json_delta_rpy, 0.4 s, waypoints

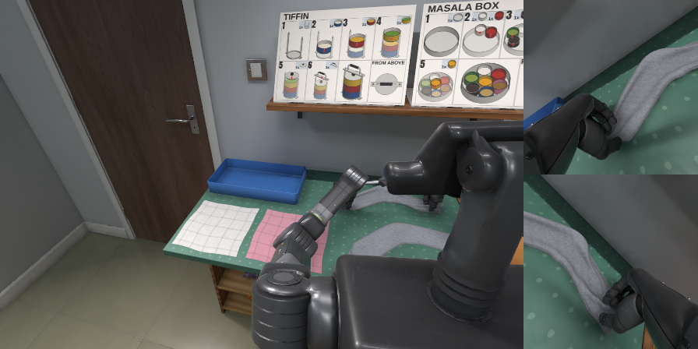R 687 -276 797, 2 0 -100, 100 4 2, 18, tips 14 20 125, 21 52 126, 4 53 126, -13 50 122, -28 52 110. L 677 23 796, 4 0 -100, -100 -4 -4, 21, tips 15 -23 124, 21 -61 126, 4 -55 126, -12 -51 122, -28 -51 110. Base. Camera -196 194 1509, 82 15 -55, 14 -99 -7

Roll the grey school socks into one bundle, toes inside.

{"right": {"position": {"x": -0.2, "y": -0.5, "z": -3.8}, "rotation": {"roll": -0.1, "pitch": -0.1, "yaw": 0.0}, "grip": 0.05, "thumb": {"thumb_x": 1.0, "thumb_y": 12.3, "thumb_z": -1.0}, "index": {"index_x": -1.0, "index_y": -4.6, "index_z": -1.4}, "middle": {"middle_x": 0.0, "middle_y": -2.4, "middle_z": -0.7}, "ring": {"ring_x": 0.1, "ring_y": -2.3, "ring_z": -0.1}, "little": {"little_x": 0.5, "little_y": -2.3, "little_z": -0.1}}, "left": {"position": {"x": -0.9, "y": 0.4, "z": -3.2}, "rotation": {"roll": 0.1, "pitch": 0.4, "yaw": 0.0}, "grip": 0.00, "thumb": {"thumb_x": 0.9, "thumb_y": -17.2, "thumb_z": -2.8}, "index": {"index_x": 0.0, "index_y": 8.6, "index_z": -2.1}, "middle": {"middle_x": 0.9, "middle_y": 5.9, "middle_z": -1.8}, "ring": {"ring_x": -0.1, "ring_y": -0.2, "ring_z": -0.9}, "little": {"little_x": 0.2, "little_y": -1.1, "little_z": -0.1}}, "base": {"forward": 0.0, "left": -0.1, "turn_left": 0.0}}
